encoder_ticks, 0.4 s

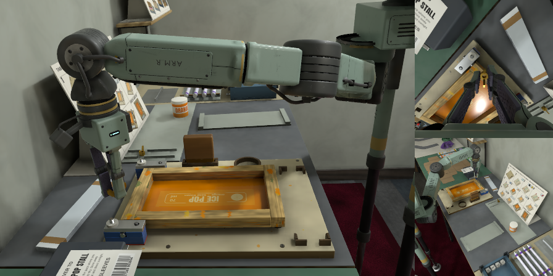R joints -63 108 92 58 73 98 -41, 761 348 110, -1 -1 -100, 71 -70 0, 14. Torso joints 586. Base. Camera 529 888 454, 9 -90 -42, -100 -7 -7
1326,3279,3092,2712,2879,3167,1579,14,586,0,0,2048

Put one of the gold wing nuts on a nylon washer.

1348,3264,3109,2612,2901,3166,1656,8,586,0,0,2048
